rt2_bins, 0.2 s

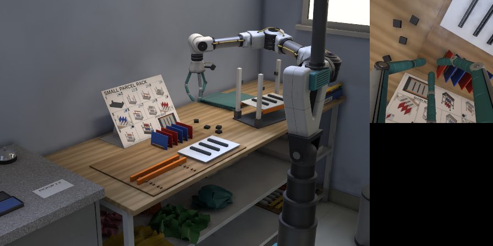R 669 -142 200, -1 -1 -100, 8 100 -1, 25, tips 0 -19 199, 16 10 199, -16 10 200. Base. Camera -752 1661 945, 60 -72 -36, -77 -64 0

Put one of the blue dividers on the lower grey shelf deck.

0 136 158 106 128 128 130 217 128 128 128 128 128 128 128 128 128 128 128 128
